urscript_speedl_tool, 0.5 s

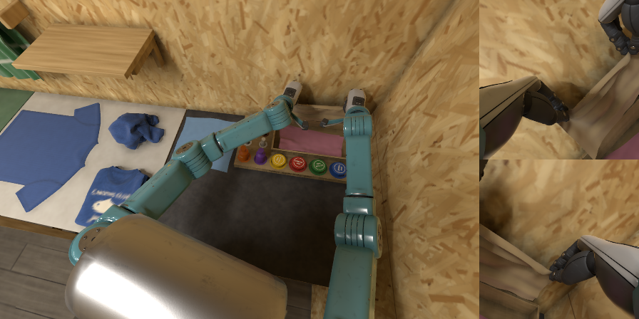R 351 617 539, 19 86 47, 33 -50 80, 0, tips 14 37 126, 22 48 125, 5 48 125. L 163 612 579, 19 87 46, -32 50 -80, 0, tips 15 -36 126, 21 -49 125, 6 -48 125. Base. Camera 781, -5 88 48, 100 6 0

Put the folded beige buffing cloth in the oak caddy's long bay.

speedl(in_tool([0.000, -0.003, 0.010, -0.01, 0.00, 0.00]), a=5) # right
rq_move(255) # right
set_thumb([0.000, 0.000, 0.000]) # right
set_index([0.000, 0.000, 0.000]) # right
set_middle([0.000, 0.000, 0.000]) # right
speedl(in_tool([0.000, 0.000, 0.010, 0.03, 0.00, 0.00]), a=5) # left
rq_move(255) # left
set_thumb([0.000, 0.000, 0.000]) # left
set_index([0.000, 0.000, 0.000]) # left
set_middle([0.000, 0.000, 0.000]) # left
set_base([0.000, 0.000, 0.000])
